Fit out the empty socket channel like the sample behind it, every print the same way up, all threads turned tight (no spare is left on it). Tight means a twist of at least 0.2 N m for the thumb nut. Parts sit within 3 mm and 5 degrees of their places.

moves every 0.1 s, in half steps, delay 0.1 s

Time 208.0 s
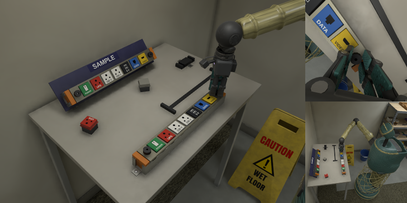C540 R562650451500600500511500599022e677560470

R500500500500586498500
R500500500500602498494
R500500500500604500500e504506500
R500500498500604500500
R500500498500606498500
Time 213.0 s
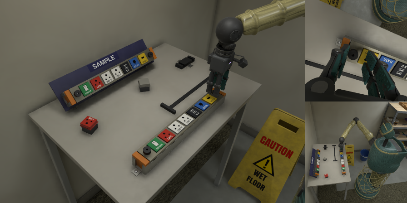C540 R560644448500600500446500416040e673555470

R448496440500418500500e415458510
R442498432500406500500e403460510
R439498428500402502500e399464507
R439500426498400502500e397470505
R437500426498398502500e396474501
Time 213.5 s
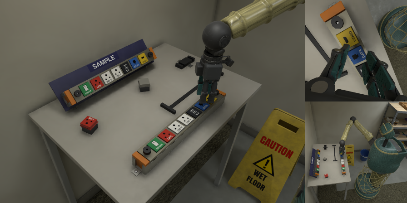C540 R545643430501600500525500403040e647544473

R437500428498398502500e396478497
R437498428500400502500e396484493
R437498428500400502500e396488491
R437500428498398502500e399492487
R437500428498398502500e401494484
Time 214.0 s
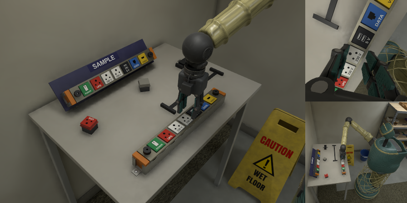C540 R528643411501600500594499465040e618539471

R437500428498398502500e401500480
R437498428498398502500e405502478
R437498426498400502500e406506474
R437498428498400502500e408508472
R440500432498404502500e414512470
